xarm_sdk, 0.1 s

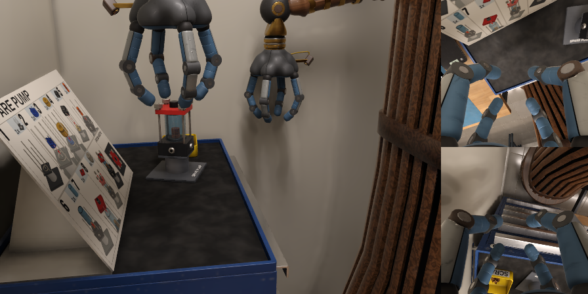R 200 -328 104, 0 0 -100, 54 84 0, 62, tips 0 -40 179, 41 0 179, -1 41 178, -40 0 179. L 481 88 251, 0 0 -100, 35 -94 1, 70, tips 0 45 179, 44 0 179, 0 -45 179, -44 0 179. Base. Camera 490 804 382, -11 -94 -31, -99 13 -2
right.set_servo_cartesian([199.9, -327.5, 104.4, 180.0, 0.1, 147.4])
right.set_gripper_position(269)
right.move_thumb(0.0, -40.5, 178.8)
right.move_index(40.7, -0.2, 179.4)
right.move_middle(-0.5, 40.9, 178.4)
right.move_ring(-40.2, 0.0, 179.2)
left.set_servo_cartesian([481.4, 88.0, 251.0, 179.7, -0.2, 20.7])
left.set_gripper_position(303)
left.move_thumb(0.0, 44.7, 178.7)
left.move_index(44.4, -0.1, 178.5)
left.move_middle(0.2, -44.6, 178.8)
left.move_ring(-44.4, -0.1, 178.7)
base.move(0.0, 0.0, 0.0)

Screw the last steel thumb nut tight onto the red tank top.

right.set_servo_cartesian([200.4, -328.3, 104.0, 179.9, 0.0, 147.4])
right.move_thumb(0.0, -40.6, 178.8)
right.move_index(40.8, -0.2, 179.4)
right.move_middle(-0.5, 41.0, 178.4)
right.move_ring(-40.3, 0.0, 179.1)
left.set_servo_cartesian([481.3, 86.3, 250.5, 180.2, -0.1, 20.7])
left.move_thumb(0.0, 44.9, 178.7)
left.move_index(44.5, 0.1, 178.5)
left.move_middle(0.3, -44.6, 178.7)
left.move_ring(-44.8, -0.3, 178.3)
base.move(0.1, 0.2, 0.0)
